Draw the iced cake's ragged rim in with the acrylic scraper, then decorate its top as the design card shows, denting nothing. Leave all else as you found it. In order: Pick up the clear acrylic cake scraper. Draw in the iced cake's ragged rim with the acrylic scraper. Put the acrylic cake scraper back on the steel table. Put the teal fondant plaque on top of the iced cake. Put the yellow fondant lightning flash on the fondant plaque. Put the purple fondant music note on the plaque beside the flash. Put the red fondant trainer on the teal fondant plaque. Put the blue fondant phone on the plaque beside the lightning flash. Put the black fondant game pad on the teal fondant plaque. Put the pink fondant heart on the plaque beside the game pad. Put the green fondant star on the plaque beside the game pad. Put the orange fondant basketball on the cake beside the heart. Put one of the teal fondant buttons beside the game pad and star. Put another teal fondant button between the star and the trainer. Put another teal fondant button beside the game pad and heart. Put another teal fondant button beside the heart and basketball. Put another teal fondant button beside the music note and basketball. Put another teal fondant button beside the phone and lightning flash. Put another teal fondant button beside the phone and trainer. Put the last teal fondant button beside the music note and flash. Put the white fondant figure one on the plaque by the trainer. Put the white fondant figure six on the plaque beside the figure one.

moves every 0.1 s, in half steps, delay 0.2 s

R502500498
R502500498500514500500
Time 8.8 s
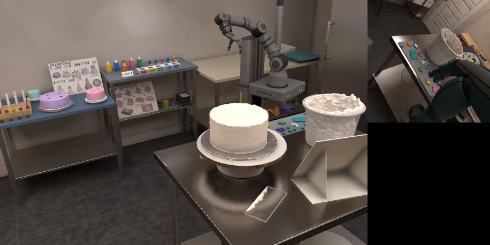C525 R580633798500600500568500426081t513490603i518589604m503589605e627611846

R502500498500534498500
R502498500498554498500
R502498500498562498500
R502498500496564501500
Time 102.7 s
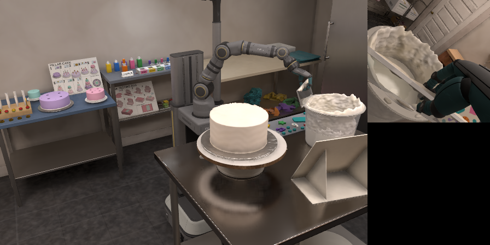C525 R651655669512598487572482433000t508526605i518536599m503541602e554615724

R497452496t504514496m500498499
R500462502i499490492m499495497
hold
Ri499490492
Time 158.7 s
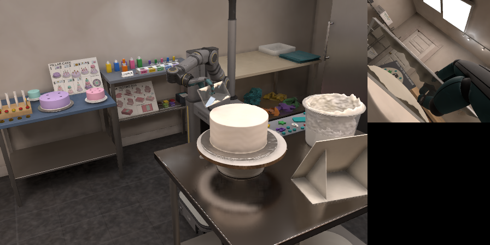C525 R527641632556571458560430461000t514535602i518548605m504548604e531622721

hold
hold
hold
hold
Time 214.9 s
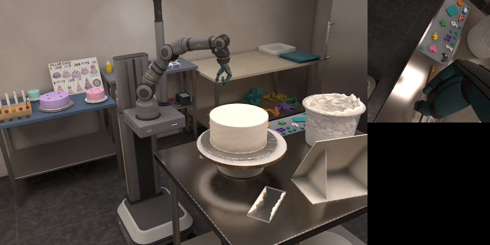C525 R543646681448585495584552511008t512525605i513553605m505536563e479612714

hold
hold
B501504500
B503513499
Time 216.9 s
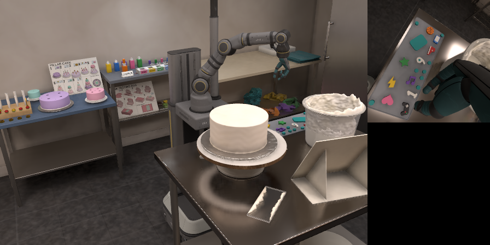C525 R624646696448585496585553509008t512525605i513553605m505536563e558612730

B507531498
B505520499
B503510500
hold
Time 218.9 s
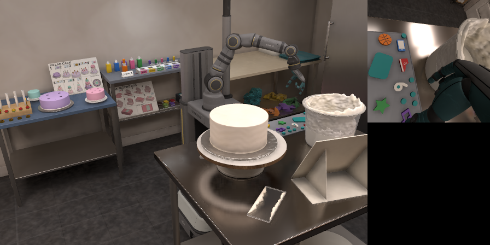C525 R650670707469594514577534445047t512499605i513579606m505536563e572607743

R528574527480564492500e546536558
R528574529478564494500
R530574527479564496500
R530572527480564500500
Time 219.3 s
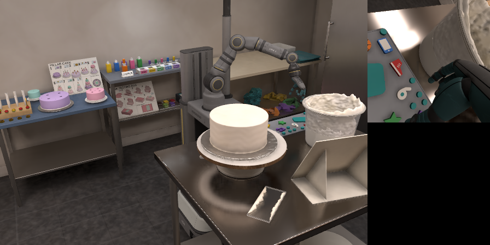C525 R656683712479597513550523417047t512499605i513579606m505536563e577611752

R530572527480564502500
R530572529480564504500
R530572527480562504500
R527566523483556505500
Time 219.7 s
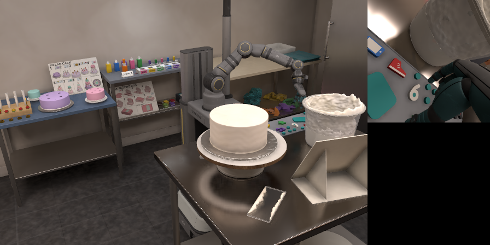C525 R661696717483598509514511402047t512499605i513579606m505536563e589623761

R520554519487546505500
R511534512493528504500
hold
hold
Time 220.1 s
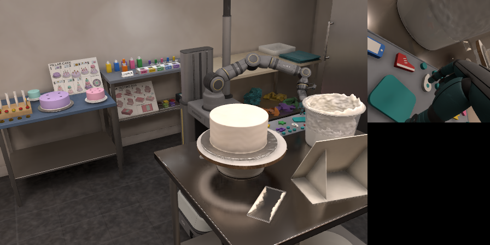C525 R666707721481598504481500402047t512499605i513579606m505536563e601642761

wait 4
R497498496
hold
hold
R500498498
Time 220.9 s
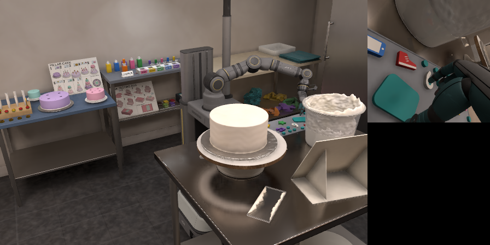C525 R666708722481598504479500402047t512499605i513579606m505536563e602645760

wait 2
R504520499
R510540498
R510554498
R507552496
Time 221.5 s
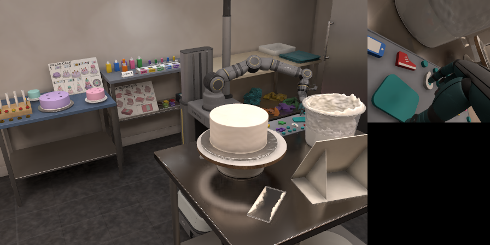C525 R666709722481598504479500402047t512499605i513579606m505536563e602646760

R504540499
R500530500
hold
hold
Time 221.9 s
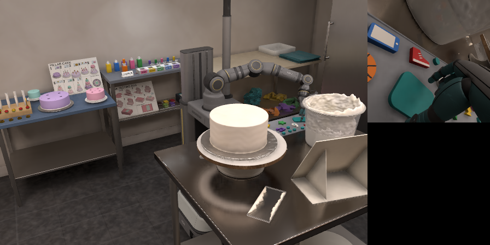C525 R668718722481598504479500402047t512499605i513579606m505536563e604652758

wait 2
Rt500503500i500496500
hold
Ri500496500
Rt500502500i500496500
Rt500502500i500496500
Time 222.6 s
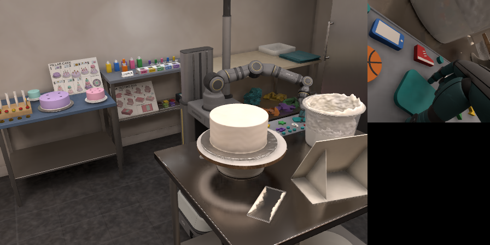C525 R668720722481598504479500402043t512501605i513576606m505536563e605653759

Ri500496500
Rt500502500i500496500
Rt500499500i500499500
Rt500504500i500495500m500500498
Rt500506500m500500497
Ri500494500
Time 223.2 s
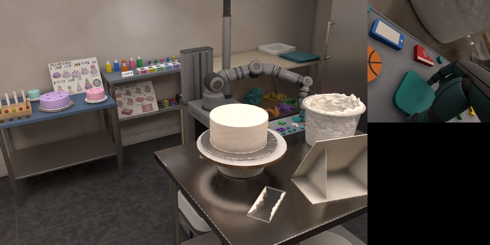C525 R668720722481598504479500402040t512502605i513572606m505536563e605653759

Rt500506500i500494500m500500497
Rt500506500i500493500
Rm500500497
hold
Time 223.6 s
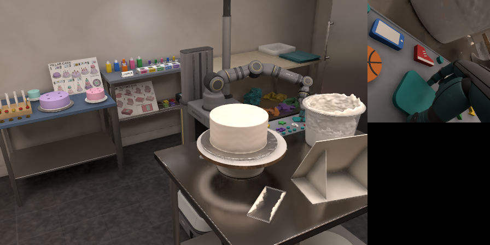C525 R668720722481598504479500402038t513504605i513571606m505536559e605653759

hold
R500492498t500507500m500500498
R500482498
R500468498
R498458498t500506500m500501499
R498448498
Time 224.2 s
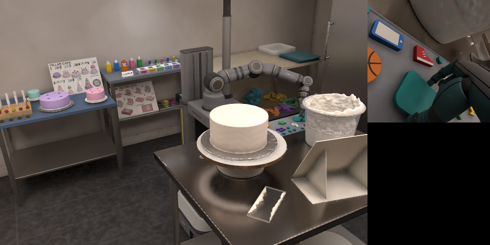C525 R668719722481598504479500402038t513504605i512571606m505536555e605653758

R498446498
R498460498
hold
hold
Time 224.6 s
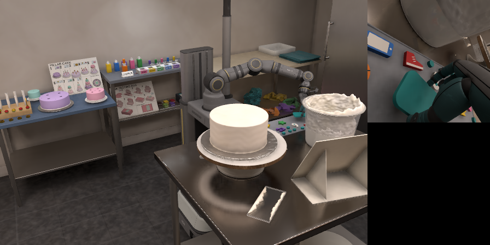C525 R668711722481598504479500402038t512504605i512571606m505537554e604649759

hold
R486486482
R471474467500498500500
R449456447500496500500
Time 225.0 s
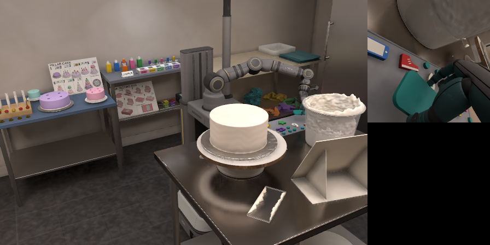C525 R668709722481598504479500402038t512503605i512571606m505537554e603648758

R434444433500494500500
R421434420500492500500e449412512
R413426411500490500500e444414503
R409424408500488500500e440416495
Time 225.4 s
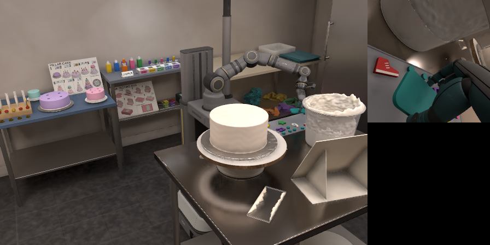C525 R659701713482598504481500402038t512503605i512571606m505537554e599637760

R408422406500488500500
R408424406500490502500
R408424406500490502500
R408424406498490502500
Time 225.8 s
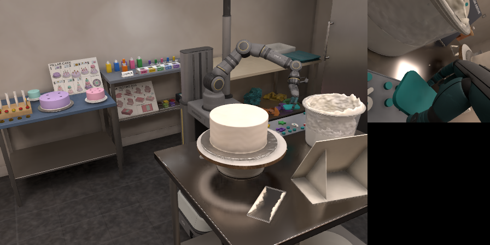C525 R644688697482598503488500401038t512503605i512571606m505537554e588622760

R408424406498488500500
R408424406498490500500
R410424406500490500500
R410424406500490500500
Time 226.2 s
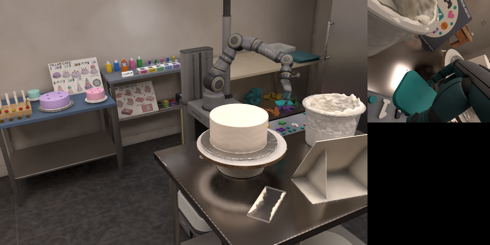C525 R628674680481598501495500400038t512504605i512571606m505537554e576610754

R408424406500490502500
R408424406500488502500
R408424406500490500500
R408428406500490500500
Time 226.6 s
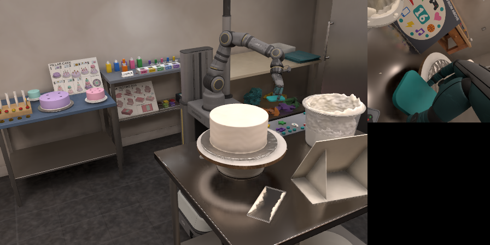C525 R611661664481598500501500400038t512504605i512571606m505537554e564604746

R405432402498490500500
R403446401498488500500
R400460397498488500500t499507500
R398478394500490500500
